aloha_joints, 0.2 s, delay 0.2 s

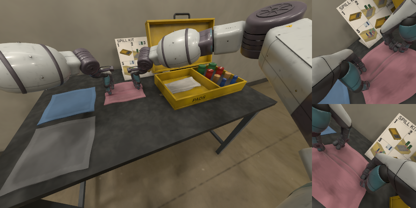R joints -38 142 61 92 71 -45 55, 901 -152 21, 0 0 -100, 98 18 0, 0, tips 23 48 152, 29 68 153, 7 61 154. L joints 134 30 -105 88 68 -55 55, 906 28 39, 0 0 -100, -97 23 0, 35, tips 21 -30 154, 30 -86 155, 6 -85 154. Torso joints 279. Base. Head -22 42. Camera 255 -31 434, 69 -28 -67, -37 -93 0
[2.339, 0.518, -1.825, 1.528, 1.179, -0.957, 0.960, 0.30, 0.021, -0.030, 0.154, 0.030, -0.086, 0.155, 0.006, -0.085, 0.154, -0.657, 2.476, 1.060, 1.599, 1.241, -0.783, 0.964, 0.00, 0.023, 0.048, 0.152, 0.029, 0.068, 0.153, 0.007, 0.061, 0.154, 0.279, 0.000, 0.000, 0.000, -0.384, 0.734]

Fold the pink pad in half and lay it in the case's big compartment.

[2.334, 0.531, -1.827, 1.557, 1.166, -0.965, 0.976, 0.29, 0.021, -0.030, 0.154, 0.030, -0.086, 0.155, 0.006, -0.086, 0.154, -0.662, 2.477, 1.058, 1.596, 1.238, -0.778, 0.966, 0.00, 0.025, 0.077, 0.139, 0.029, 0.051, 0.146, 0.007, 0.050, 0.148, 0.278, 0.000, 0.000, 0.000, -0.382, 0.734]
